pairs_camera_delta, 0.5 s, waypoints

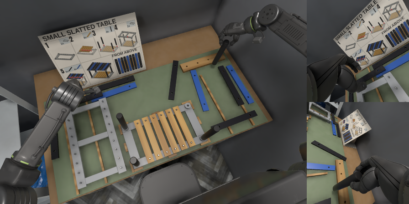R 323 -264 793, -1 38 93, -90 -40 15, 18, tips 13 22 104, 19 53 106, 5 51 105, -8 35 47, -18 35 43. L -287 -32 703, -2 38 93, 51 80 -31, 34, tips 13 -16 104, 20 -62 105, 6 -63 105, -8 -34 56, -18 -33 50. Base. Camera 847, 2 -38 -92

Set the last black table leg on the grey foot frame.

R: position x=-59 y=+82 z=-39 rotation rx=+0.4 ry=-15.2 rz=-36.6 grip=-15 thumb thumb_x=+2 thumb_y=+18 thumb_z=-5 index index_x=-1 index_y=-10 index_z=-3 middle middle_x=+0 middle_y=-8 middle_z=-3 ring ring_x=+0 ring_y=-1 ring_z=+0 little little_x=+1 little_y=-1 little_z=+1 | L: position x=+80 y=+20 z=-52 rotation rx=+0.7 ry=-3.0 rz=-7.2 grip=+1 thumb thumb_x=+0 thumb_y=-1 thumb_z=+0 index index_x=+0 index_y=+1 index_z=+0 middle middle_x=+0 middle_y=+0 middle_z=+0 ring ring_x=+0 ring_y=+1 ring_z=-1 little little_x=+0 little_y=+1 little_z=+0 | base forward=+0 left=+0 turn_left=+0.0
